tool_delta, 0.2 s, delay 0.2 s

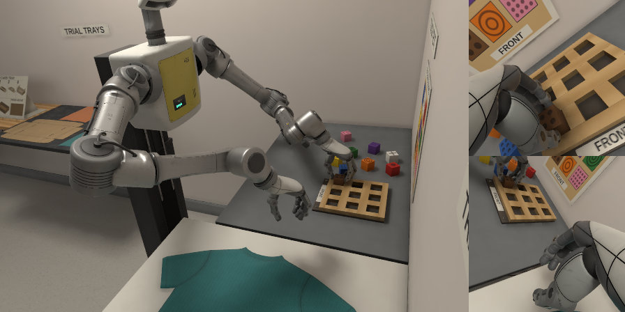R 83 616 785, -2 100 1, 96 1 27, 38, tips 14 24 134, 25 78 136, 7 78 136, -11 79 131. L 311 701 1082, 2 100 -2, -91 3 41, 31, tips 15 -27 134, 25 -74 135, 7 -74 135, -11 -69 131. Base. Camera 1528, -5 47 88, 99 11 0

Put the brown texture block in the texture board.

Rt500500500i499500500m500501500r500500500 L500500501500500500503t500501500i500498500m500499500r500498500 B500500500
